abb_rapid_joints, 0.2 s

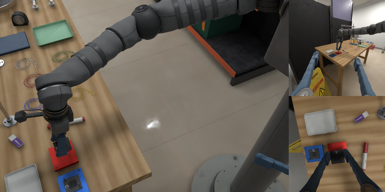R joints 70 36 -70 51 -138 91 -3, 715 -390 80, 18 -2 -98, -18 -98 -1, 46. L joints -13 24 -1 140 -121 57 -62, 414 87 257, 57 -82 -8, -82 -55 -16, 124. Camera 770 135 867, -38 -51 -77, -80 60 0
T_ROB_R: MoveAbsJ [69.8,35.5,-69.7,50.9,-138.4,90.7,-3.0], vmax, fine, tool0;
T_ROB_R: g_MoveTo 45.9;
T_ROB_L: MoveAbsJ [-13.4,23.9,-0.6,140.3,-120.6,56.7,-62.4], vmax, fine, tool0;
T_ROB_L: g_MoveTo 124.0;

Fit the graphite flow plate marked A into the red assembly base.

T_ROB_R: MoveAbsJ [69.5,33.4,-69.4,46.6,-138.4,88.2,-3.8], vmax, fine, tool0;
T_ROB_R: g_MoveTo 37.9;
T_ROB_L: MoveAbsJ [-13.4,23.9,-0.5,140.3,-120.5,56.7,-62.5], vmax, fine, tool0;
